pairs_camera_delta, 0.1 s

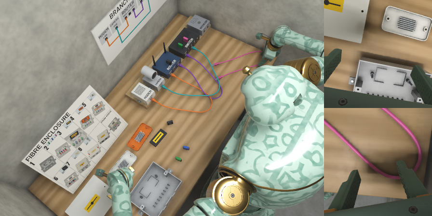R 524 -257 1476, -13 36 93, 33 -87 38, 58. L -165 309 1154, -11 30 95, 58 -76 30, 110. Base. Camera 1303, -11 -44 -89

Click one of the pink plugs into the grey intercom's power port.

R: position x=-2 y=-12 z=-23 rotation rx=-0.1 ry=+0.0 rz=-0.1 | L: position x=+0 y=+0 z=+0 | base forward=+0 left=+0 turn_left=+0.0
